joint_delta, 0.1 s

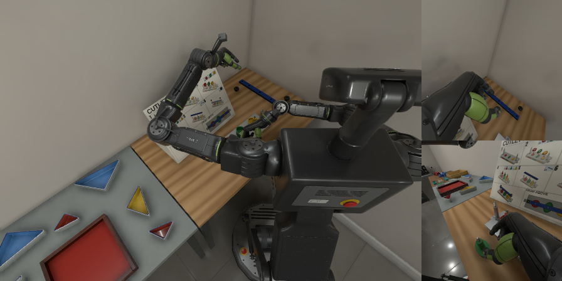R joints 64 4 -85 89 107 -51 4, 256 199 70, -71 14 -69, 19 98 1, 19, tips 15 23 124, 15 70 126, 6 44 74, -10 40 66, -21 40 59. L joints 74 72 -50 105 94 -55 60, 523 256 322, 14 -75 -64, -98 -18 -1, 18, tips 15 -24 124, 15 -70 126, 7 -44 74, -10 -40 66, -21 -39 59. Torso joints 456. Base. Camera -287 291 886, 58 8 -81, 6 -100 -6

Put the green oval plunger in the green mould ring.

R484497481517473524517501t500500500i500500500m500500500r500500499l501500500 L500500500500500500500499t500499500i501500500m500500500r500500500l499500500 B500500500
